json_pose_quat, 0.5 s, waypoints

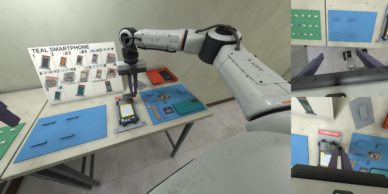R 539 -180 71, -5 4 -100, -18 -98 -3, 12. L 418 249 208, 0 0 -100, 0 -100 0, 128. Head -28 42. Camera 143 -40 407, 65 -35 -67, -48 -88 0
{"right": {"position": [0.539, -0.180, 0.071], "rotation": [0.018, -0.996, 0.088, 0.029], "gripper": 0.012}, "left": {"position": [0.418, 0.249, 0.208], "rotation": [0.000, -1.000, -0.001, 0.000], "gripper": 0.128}, "head": [-0.497, 0.733]}

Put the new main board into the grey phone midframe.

{"right": {"position": [0.538, -0.149, 0.053], "rotation": [0.025, -0.995, 0.085, 0.033], "gripper": 0.006}}
